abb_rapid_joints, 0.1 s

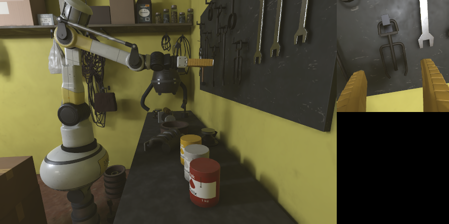R joints 6 5 111 59 7 -59, 737 -49 553, 100 0 -6, 0 -100 0, 102. Torso joints 226. Camera 482 -920 503, 5 98 -21, 100 -5 -3
MoveAbsJ [6.3,4.6,111.5,59.2,7.4,-59.5], vmax, fine, tool0;
g_MoveTo 101.5;
Set_torso [225.7];

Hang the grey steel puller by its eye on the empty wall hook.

MoveAbsJ [6.4,3.8,111.5,59.2,7.4,-59.5], vmax, fine, tool0;
g_MoveTo 111.0;
